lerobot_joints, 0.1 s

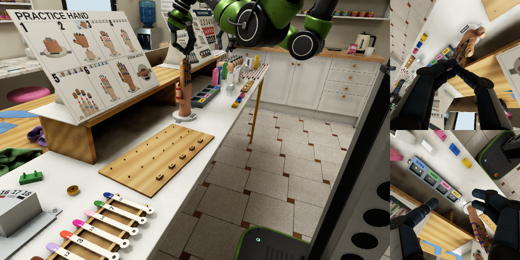R joints 17 5 119 -16 -87 -160, 494 -377 271, -1 0 -100, -75 66 1, 60, tips 0 -39 138, 12 38 138, -12 38 138. L joints -34 31 85 -22 -99 -104, 577 -121 290, -5 -35 -94, 71 65 -27, 0, tips 0 4 145, 12 -5 147, -12 -4 146. Torso joints 814. Base. Camera 171 727 433, 34 -82 -46, -92 -40 4
{"right_j1.pos": 16.8, "right_j2.pos": 5.2, "right_j3.pos": 118.9, "right_j4.pos": -15.6, "right_j5.pos": -87.3, "right_j6.pos": -160.3, "right_grip.pos": 48, "right_thumb_x.pos": 0.0, "right_thumb_y.pos": -39.2, "right_thumb_z.pos": 137.5, "right_index_x.pos": 11.5, "right_index_y.pos": 37.9, "right_index_z.pos": 138.4, "right_middle_x.pos": -11.5, "right_middle_y.pos": 37.9, "right_middle_z.pos": 138.4, "left_j1.pos": -34.3, "left_j2.pos": 30.9, "left_j3.pos": 85.0, "left_j4.pos": -21.5, "left_j5.pos": -98.7, "left_j6.pos": -103.8, "left_grip.pos": 0, "left_thumb_x.pos": 0.0, "left_thumb_y.pos": 4.1, "left_thumb_z.pos": 144.9, "left_index_x.pos": 11.5, "left_index_y.pos": -4.9, "left_index_z.pos": 146.7, "left_middle_x.pos": -11.5, "left_middle_y.pos": -3.7, "left_middle_z.pos": 145.8, "t1.pos": 814.3, "forward.pos": 0.0, "left.pos": 0.0, "turn_left.pos": 0.0}

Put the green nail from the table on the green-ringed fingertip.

{"right_j1.pos": 16.8, "right_j2.pos": 5.2, "right_j3.pos": 118.9, "right_j4.pos": -15.6, "right_j5.pos": -87.4, "right_j6.pos": -160.3, "right_grip.pos": 47, "right_thumb_x.pos": 0.0, "right_thumb_y.pos": -38.6, "right_thumb_z.pos": 137.0, "right_index_x.pos": 11.5, "right_index_y.pos": 38.2, "right_index_z.pos": 138.5, "right_middle_x.pos": -11.5, "right_middle_y.pos": 38.2, "right_middle_z.pos": 138.4, "left_j1.pos": -33.6, "left_j2.pos": 30.4, "left_j3.pos": 85.3, "left_j4.pos": -19.9, "left_j5.pos": -98.3, "left_j6.pos": -102.2, "left_grip.pos": 0, "left_thumb_x.pos": 0.0, "left_thumb_y.pos": -2.2, "left_thumb_z.pos": 142.0, "left_index_x.pos": 11.5, "left_index_y.pos": 2.2, "left_index_z.pos": 143.5, "left_middle_x.pos": -11.5, "left_middle_y.pos": 0.8, "left_middle_z.pos": 143.8, "t1.pos": 814.3, "forward.pos": 0.0, "left.pos": 0.0, "turn_left.pos": 0.0}
